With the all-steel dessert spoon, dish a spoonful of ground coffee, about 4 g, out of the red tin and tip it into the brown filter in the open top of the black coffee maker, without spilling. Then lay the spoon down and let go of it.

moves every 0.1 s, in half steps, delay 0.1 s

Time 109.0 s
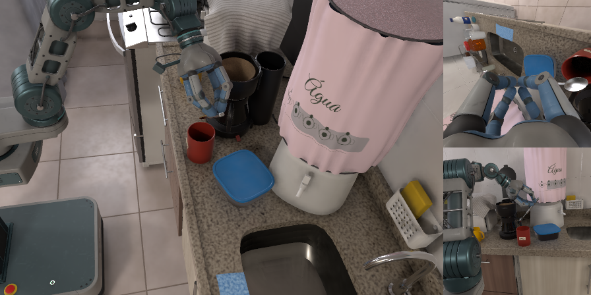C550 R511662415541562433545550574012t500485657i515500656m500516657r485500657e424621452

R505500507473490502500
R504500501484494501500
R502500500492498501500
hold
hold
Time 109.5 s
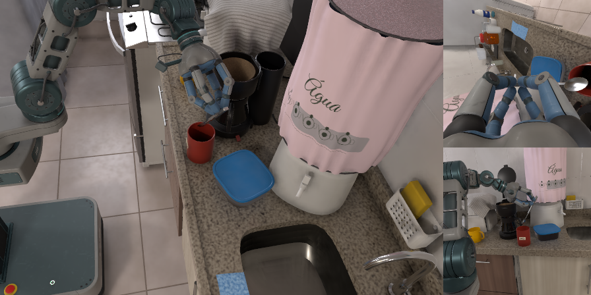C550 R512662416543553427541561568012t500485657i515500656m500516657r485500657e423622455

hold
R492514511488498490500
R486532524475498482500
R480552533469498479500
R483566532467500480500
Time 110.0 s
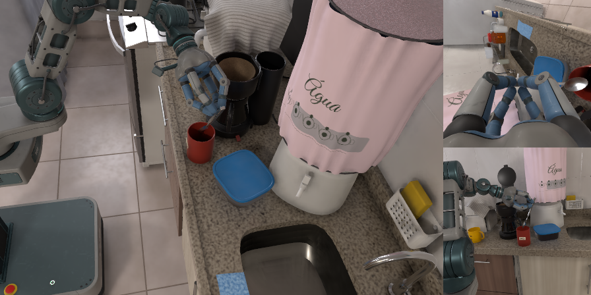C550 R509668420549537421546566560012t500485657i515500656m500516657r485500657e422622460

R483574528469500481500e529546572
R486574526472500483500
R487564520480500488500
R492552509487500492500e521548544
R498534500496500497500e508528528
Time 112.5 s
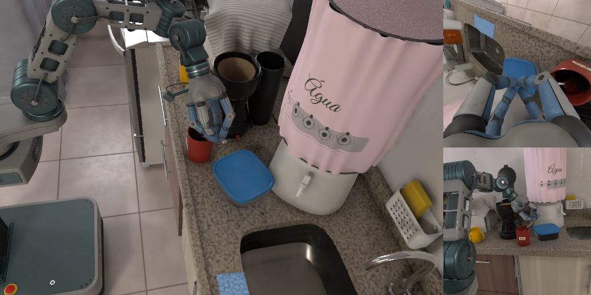C550 R514686412531581450530542586012t500485657i515500656m500516657r485500657e428623446

R517512468536500518500
R515514472534500516500
R512514478532498515500
R509514481530498513500
R509516483528498513500
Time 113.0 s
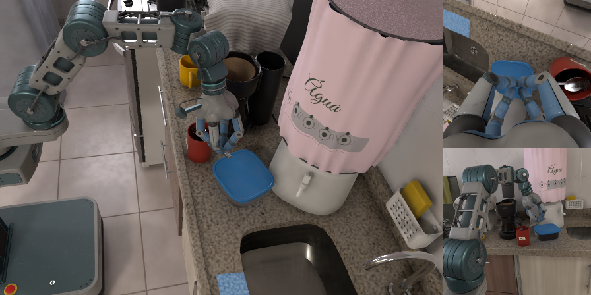C550 R517690406518596476525519595012t500485657i515500656m500516657r485500657e437628433

R509514485525500510500
R510514488523500510500
R510512489521500508500
R509510485519500507500
R509504485515500507500
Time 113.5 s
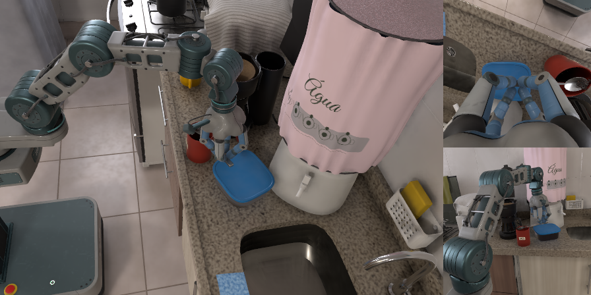C550 R519693404509599495523503597012t500485657i515500656m500516657r485500657e443632421

R508496487509500506500
R508490489
R505486493
R503490496
hold
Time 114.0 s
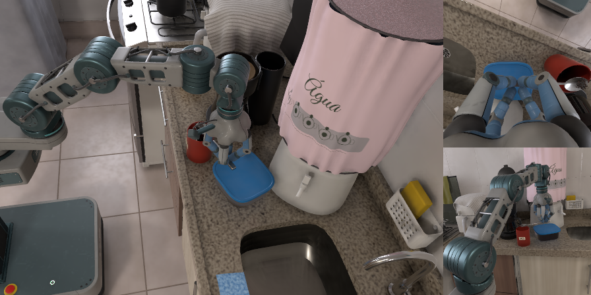C550 R520691401507600499523500597012t500485657i515500656m500516657r485500657e446637415

hold
hold
hold
hold
R500500500
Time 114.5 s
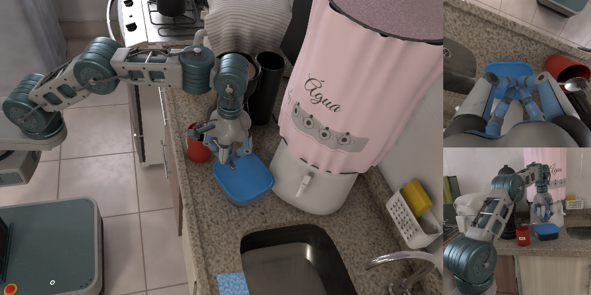C550 R520691401507600499523500597012t500485657i515500656m500516657r485500657e446636415

R498496498500502500500
R494490497500504500500
R489478494502510498500e488488484
R481464491502518500500e481478468
R474450484502526500500e475474455
R464440482502532500500e467470464
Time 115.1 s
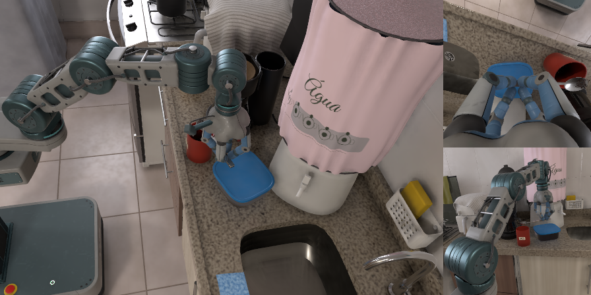C550 R518685400507600499532499595012t500485657i515500656m500516657r485500657e443633410

R458436487502536498500e466470484
R458438497504538501500e467472501
R461442502504538501500e474476508
R464446506504538501500e478480511
R465452514502538500500
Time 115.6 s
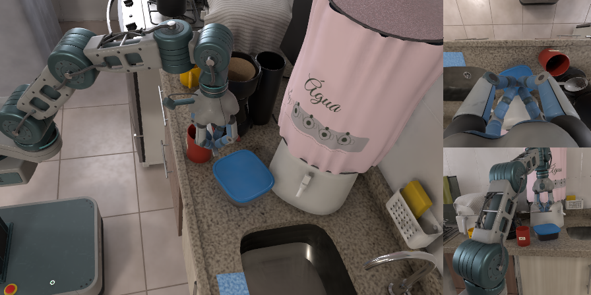C550 R507668398507600499564496577012t500485657i515500656m500516657r485500657e435626409

R470456523502538500500
R477462531504536501500
R483470540504536501500
R488478549504534501500
R493486556502532500500
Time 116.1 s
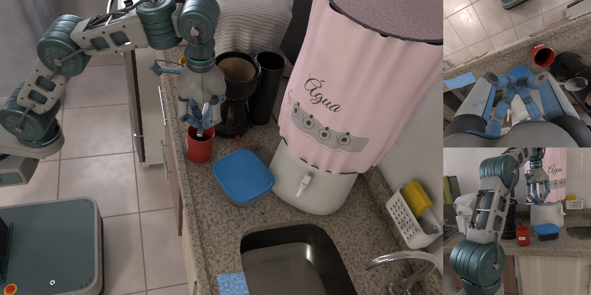C550 R502659405507600499584494554012t500485657i515500656m500516657r485500657e431622415

R496490558502530500500
R498496559504528501500
R498498559504528501500
R500500561504528501500
R500500561504526501500
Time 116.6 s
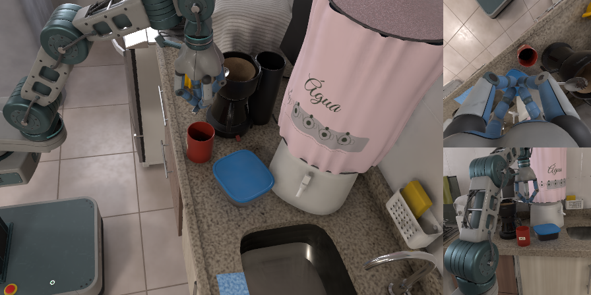C550 R501658420507600500595493529012t500485657i515500656m500516657r485500657e430622424

R502502561502526500500
R503502557502526500500
R504502551502522498500
R508504540503512494500
R514504525502500490500
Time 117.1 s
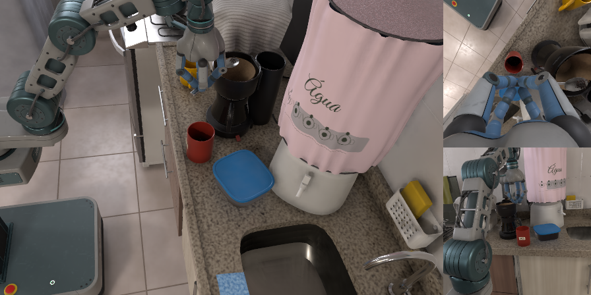C550 R502658436508600500599492507012t500485657i515500656m500516657r485500657e430622432

R521508508500488486500
R528510492499478482500
R531510483497472479500
R534508477495470479500
R536506480493468479500
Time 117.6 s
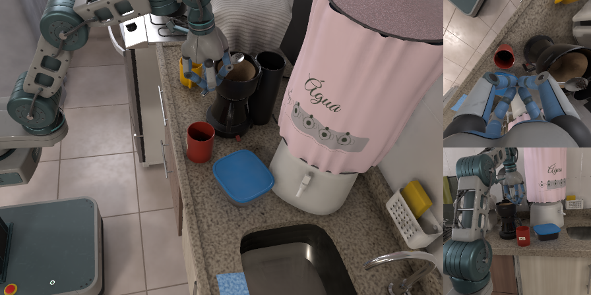C550 R509661435522598502595479523012t500485657i515500656m500516657r485500657e426619428

R535504486491468478500
R534500489491468478500
R536498490489470478500
R536494488488472478500
R534494491488472476500e482494509
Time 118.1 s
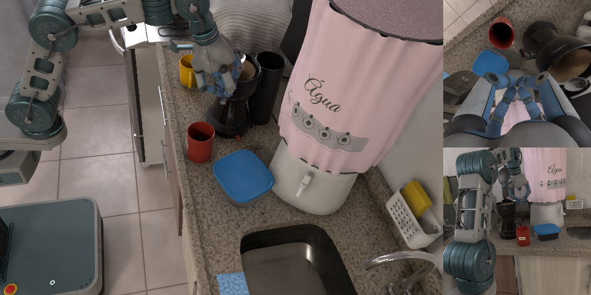C550 R519661431539592502579465550012t500485657i515500656m500516657r485500657e423618427

R531492495486474473500e476492508
R527490494486476473500e473488506
R523490496487480471500e467486503
R518492499489484468500
R508492499491488468500
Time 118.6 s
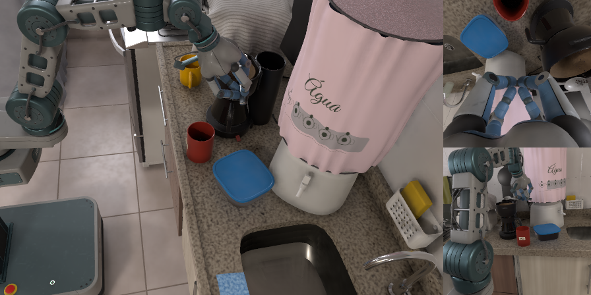C550 R527659430559581502557456570012t500485657i515500656m500516657r485500657e415615428

R497488493490494472500
R487480484487496480500
R478470476484498489500
R473458465476500498500
R468450458470500507500
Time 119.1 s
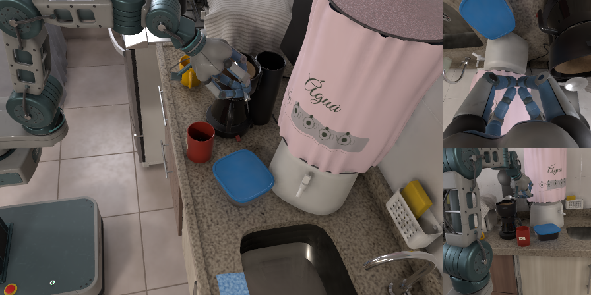C550 R525653426573568497545456578012t500485657i515500656m500516657r485500657e405613429

R464446458465500513500
R464448458465502514500
R467458464465502516500
R471472469465502516500
R476492476465502516500
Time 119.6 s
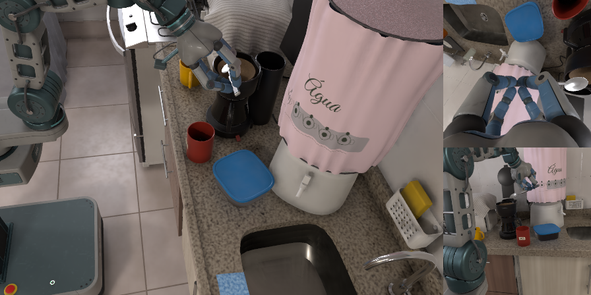C550 R516641414565572476547486587012t500485657i515500656m500516657r485500657e406613436

R478510484463502516500
R485526493463502516500
R489536502463502516500
R493544507463502516500
R496550513463502516500
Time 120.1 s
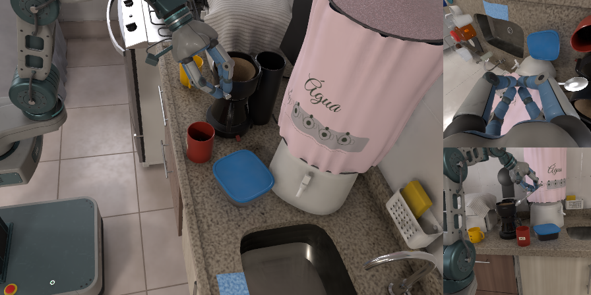C550 R511645411556569453547521586012t500485657i515500656m500516657r485500657e411615447

R499552516465500514500
R503554521465500514500
R503552521467500515500
R503546521471502513500
R502534514478502509500
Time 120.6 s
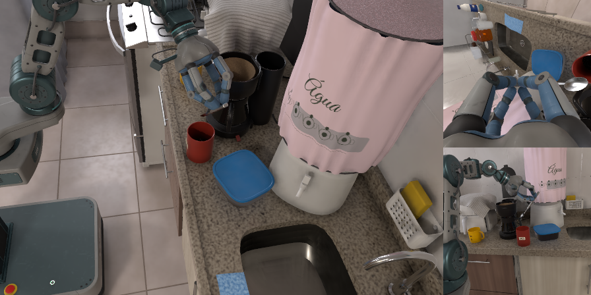C550 R511658415547558434542552575012t500485657i515500656m500516657r485500657e418620457

R501522508485500506500
R499512504491500503500
hold
hold
R500500500
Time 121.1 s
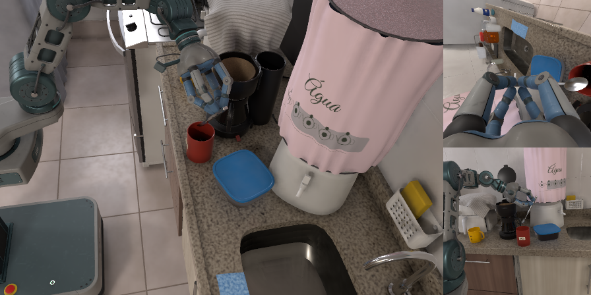C550 R511662416545553428540560569012t500485657i515500656m500516657r485500657e420622459

hold
R500502502498500500500
R492516509487500492500
R483532519474500484500
R477550527469498479500
R475564526469500479500
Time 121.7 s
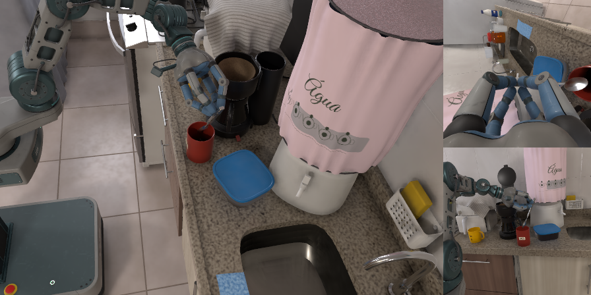C550 R509668420550537422546565560012t500485657i515500656m500516657r485500657e418622465

R474574522469500481500
R476576520470500483500
R483564515480500488500
R490550509489500494500
R496532501
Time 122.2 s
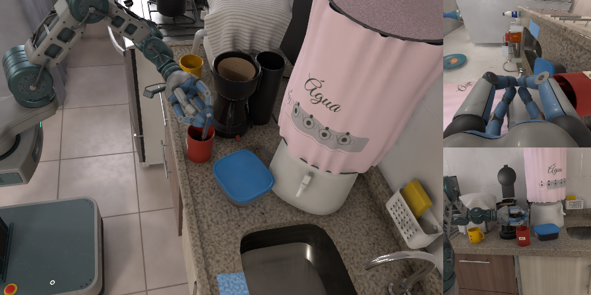C550 R504684424553513416555570546012t500485657i515500656m500516657r485500657e426634477

R500516500502500502500
R505506495513502508500
R510502489520502513500
R514502488524500514500
R513502492526500514500
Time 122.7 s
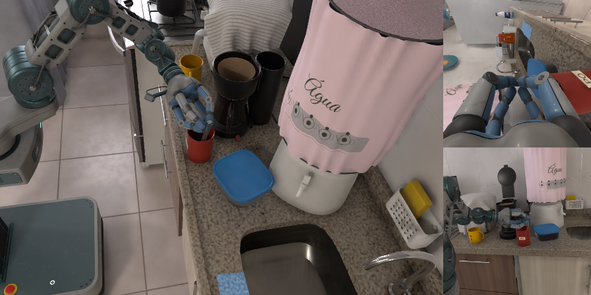C550 R505687423551526418550568553012t500485657i515500656m500516657r485500657e425631473

R511504494526500516500
R511506494526500516500
R511506496522498514500
R509506497520498512500
R504506501517500509500
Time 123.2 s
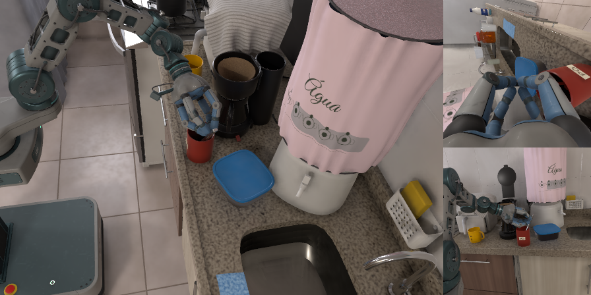C550 R508689422546550427541561568012t500485657i515500656m500516657r485500657e422625465

R500504500513500508500
R503498496511500506500
R506490489511500506500
R511484482515500509500
R514480476520500513500
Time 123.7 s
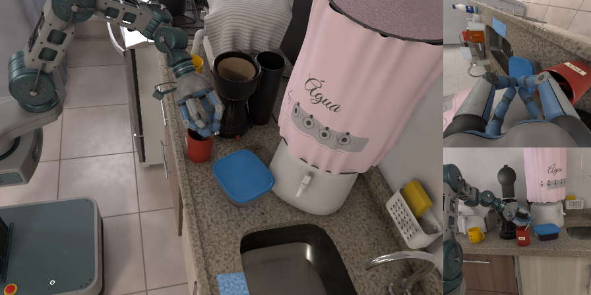C550 R509688420543560432538556574012t500485657i515500656m500516657r485500657e421623460

R517482470526500516500
R519486469530500517500
R522492467532500517500
R522498467533500520500
R519506469535498520500
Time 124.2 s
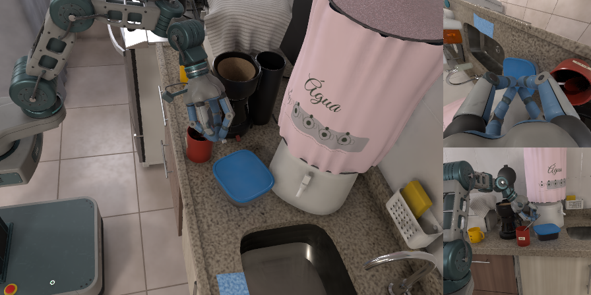C550 R514686412532581451530541586012t500485657i515500656m500516657r485500657e427623448

R517512470536498518500
R515514472534500518500
R512516476534500518500
R512518480532500515500
R509516483528498513500
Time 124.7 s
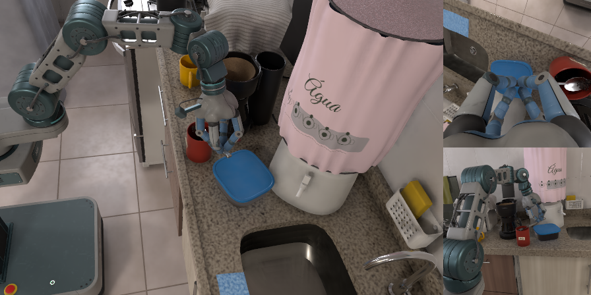C550 R517690406516596480525516596012t500485657i515500656m500516657r485500657e437628434

R508514487525498510500
R510514488523500510500
R510514488521500508500
R511510486517500507500
R508502487513500506500
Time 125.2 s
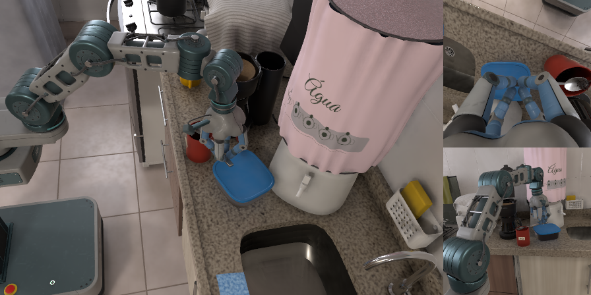C550 R519693403508600496523502597012t500485657i515500656m500516657r485500657e443633422

R508496487509500506500
R508490489
R505488493
R503492496
hold
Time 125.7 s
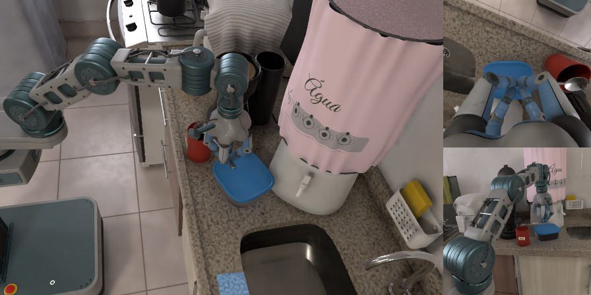C550 R521691401507600499523500597012t500485657i515500656m500516657r485500657e446637415

hold
hold
hold
hold
R496494499500504500500
R492484497500508500500
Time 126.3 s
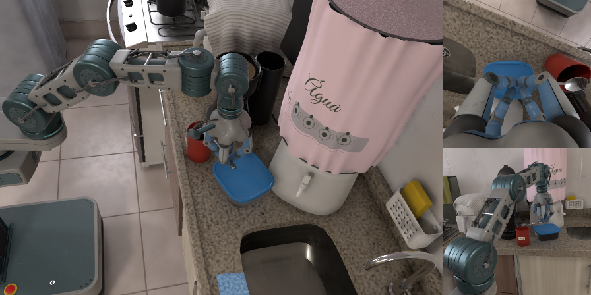C550 R520691401507600499523499597012t500485657i515500656m500516657r485500657e446637414

R485470491500514500500e485480483
R478456486502520500500e476472464
R467444480502528498500e468468460
R460438483502534498500e465470476
R459438493502538500500e468474495
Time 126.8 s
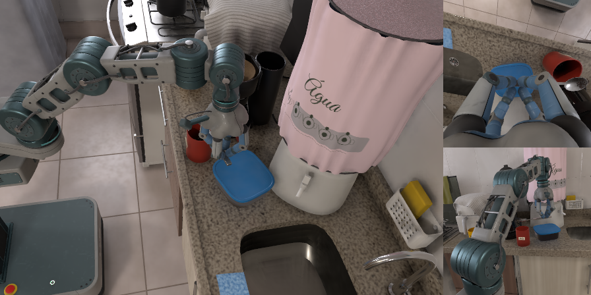C550 R515680398507600499541498591012t500485657i515500656m500516657r485500657e439630408

R462440500504538501500
R463444504504538501500
R464448510504538501500
R468452519502538500500
R475458528502536500500
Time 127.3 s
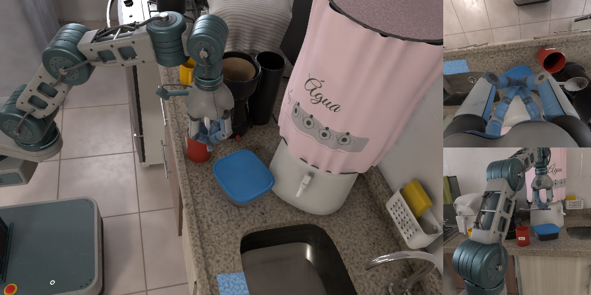C550 R505665399507600499569495572012t500485657i515500656m500516657r485500657e433624411

R480466535504536501500
R485474544504536501500
R489482551504534503500
R494488558502530500500
R498494559502530500500
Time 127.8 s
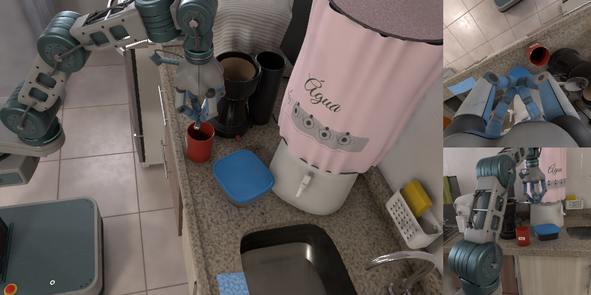C550 R501658411507600499590494544012t500485657i515500656m500516657r485500657e431622418

R498496559504530501500
R500500559504528501500
R502502561504526501500
R500502561502526500500
R502502559502526500500
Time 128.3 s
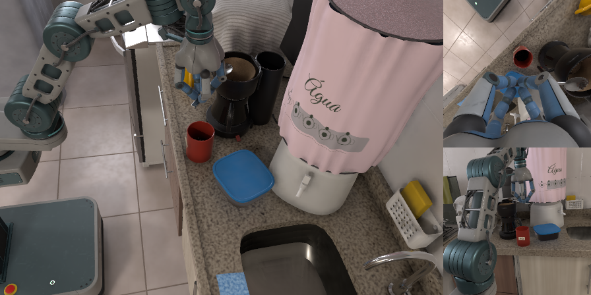C550 R501658426507600500597493522012t500485657i515500656m500516657r485500657e431622427

R503500553502522498500
R507502546503516494500
R513504531504506490500
R518506515502494488500
R525510498498482486500
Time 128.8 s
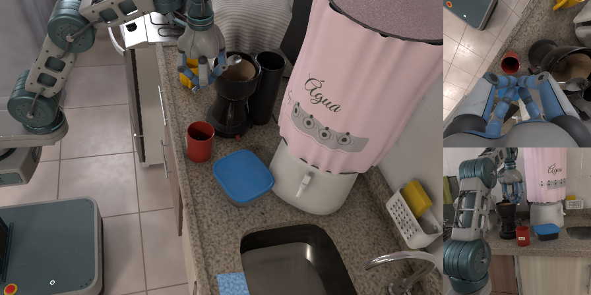C550 R503659437511599501599489508012t500485657i515500656m500516657r485500657e429622432

R529512485497474481500
R534510479495470479500
R534506479495468479500
R535504486493468479500
R535502486491468478500
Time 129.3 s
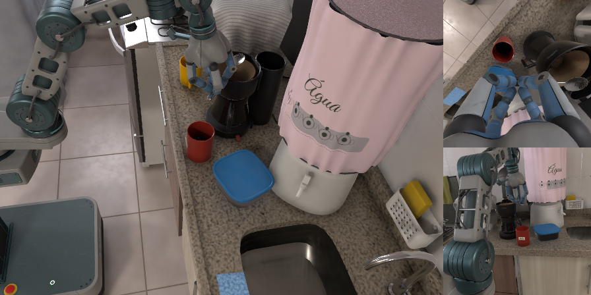C550 R512661433527596502591474532012t500485657i515500656m500516657r485500657e425619427

R536498490489470478500
R536496490488470478500
R534494489488472476500e482492511
R532492491488474474500e478490511
R529490499486476473500e475490506
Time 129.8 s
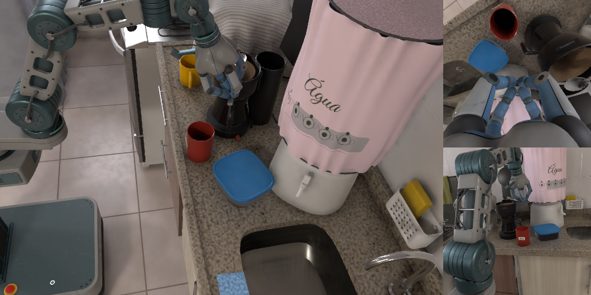C550 R523660430547588503570461560012t500485657i515500656m500516657r485500657e421617428

R527490498487478471500
R521492497489482470500
R512494498491486470500
R501490494491492470500
R492484488490496474500
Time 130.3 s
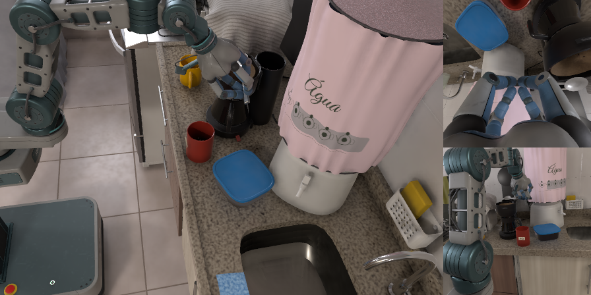C550 R528658430566575503550453573012t500485657i515500656m500516657r485500657e411614428

R481474479485498483500
R475464469479500494500
R470454463473500504500
R464446460468500511500
R464446458465500514500
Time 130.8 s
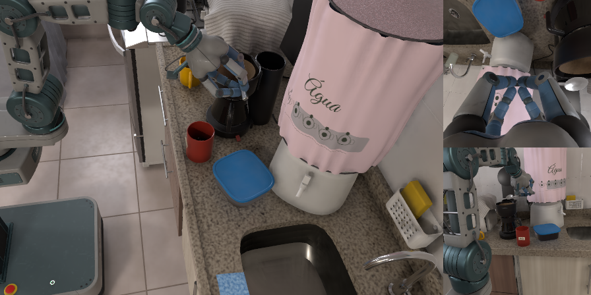C550 R522649422572569491545463581012t500485657i515500656m500516657r485500657e404613431

R466452462465500516500
R469466466465502516500
R472482473465502514500
R477502482465502514500
R482518489463502516500
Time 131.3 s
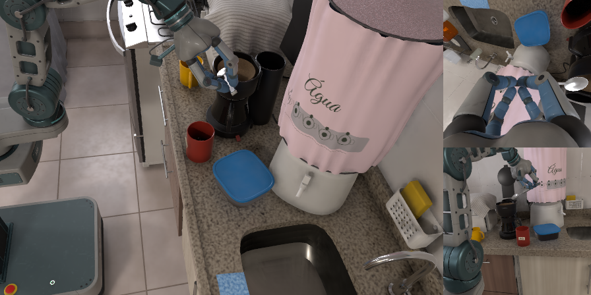C550 R514640412563571469547496588012t500485657i515500656m500516657r485500657e407614440

R488532498463502516500
R491542507463502516500
R494548511465502514500
R497550516465502514500
R501552518465500516500
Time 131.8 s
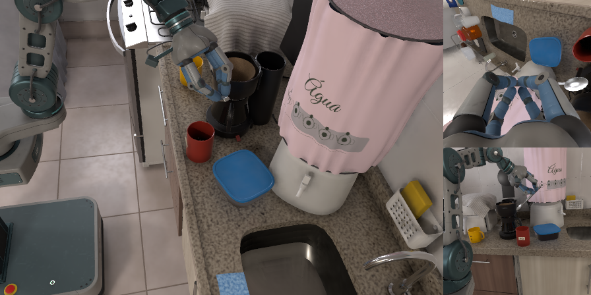C550 R511649412554566447546530584012t500485657i515500656m500516657r485500657e412616450

R503554521465500514500
R501548520469500513500
R501540518474500510500
R502528512483500507500
R501518506489502504500
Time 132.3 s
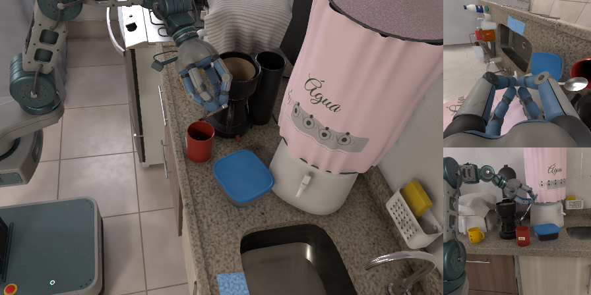C550 R511661416547555431540556572012t500485657i515500656m500516657r485500657e418620458

R500510502
R500504502498500502500
R500500500
R500498500500500500500
hold
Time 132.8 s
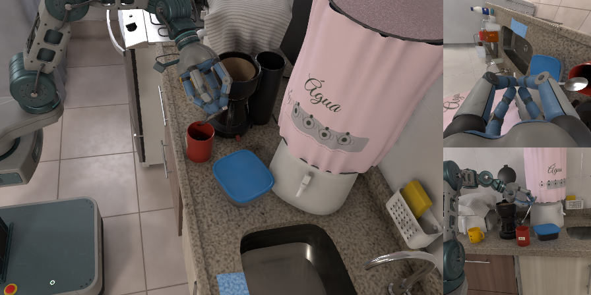C550 R511662417546553429540559570012t500485657i515500656m500516657r485500657e419621459

R497508506493500495500
R493524517480500487500
R489542531471500481500
R488558535469500481500
R490570533469500481500
R492576533469500481500
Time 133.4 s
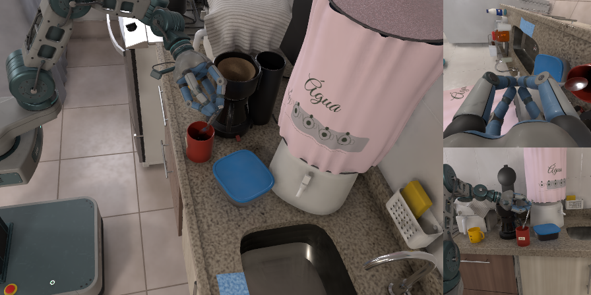C550 R509673423552528419550567555012t500485657i515500656m500516657r485500657e421626470

R495570530474500484500
R495558517483500491500
R495540505492500497500
R498526500500500500500
R503526494509500508500
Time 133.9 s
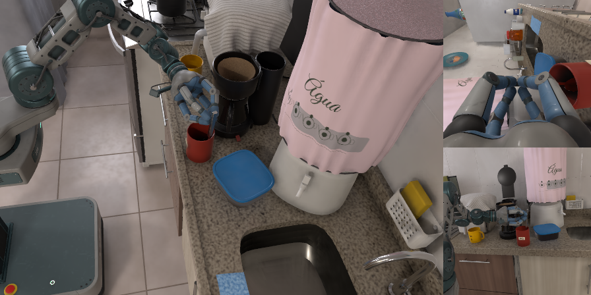C550 R508683427554511417556569546012t500485657i515500656m500516657r485500657e429638479

R507510485516502513500
R501498482524502516500
R501500484526500516500
R500504486526500514500
R498506486526500514500
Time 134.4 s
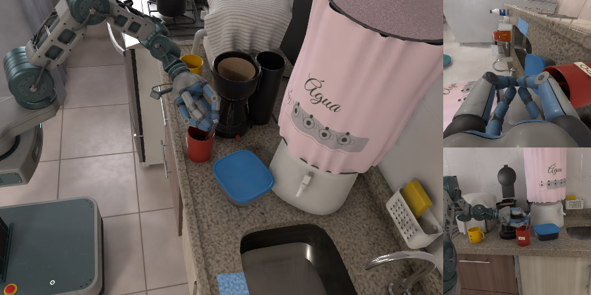C550 R508688424551534421547566559012t500485656i515500656m500516657r485500657e425629471

R498506488524500514500
R500506490520500513500
R499506494516500511500
R498504498515500509500
R501500496511500508500
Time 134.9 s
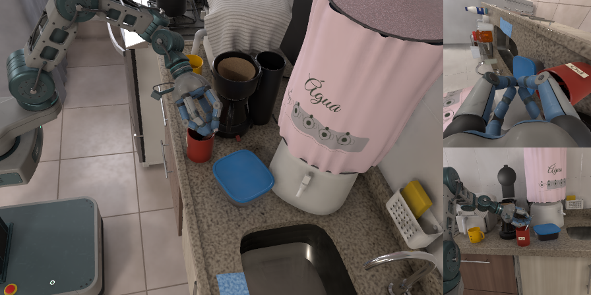C550 R508690422546551428541560569012t500485656i515500656m500516657r485500657e421624464

R505494493511500506500
R511488486513500508500
R512482478518500511500
R515480472524500514500
R517482470528500517500
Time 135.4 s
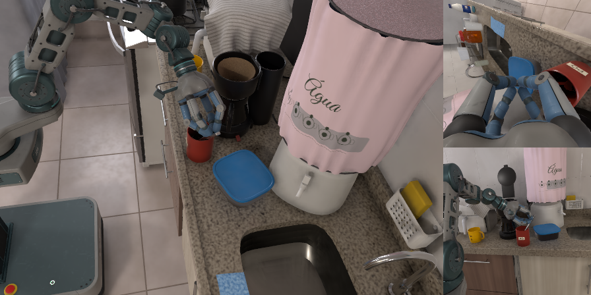C550 R510687419542564435537554576012t500485656i515500656m500516657r485500657e422622457

R519488469530498517500
R522496467531498519500
R520502467533500520500
R519510469535500520500
R517514472536500518500
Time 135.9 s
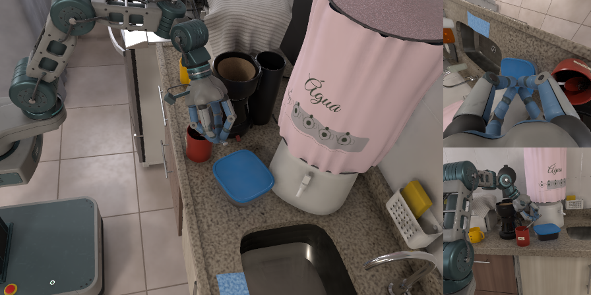C550 R514687411529585456529536589012t500485656i515500656m500516657r485500657e430624444

R514516474536500516500
R512516478534500516500
R509516481530500515500
R509516485526498512500
R510516488523498510500
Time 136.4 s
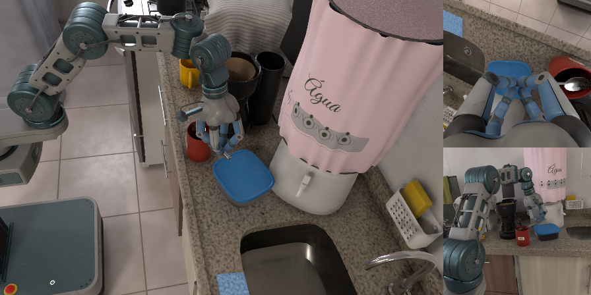C550 R517691406516597482525514596012t500485656i515500656m500516657r485500657e439629430

R510514488521500508500
R510512488519500507500
R509506485515500509500
R509498485511500506500
R510492489
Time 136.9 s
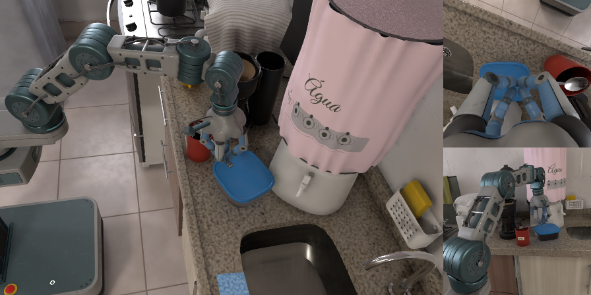C550 R519693403508600497523501597012t500485656i515500656m500516657r485500657e444635419

R508486491504500501500
R505488495
Re503504494
R498502500500500500500e499500508
hold
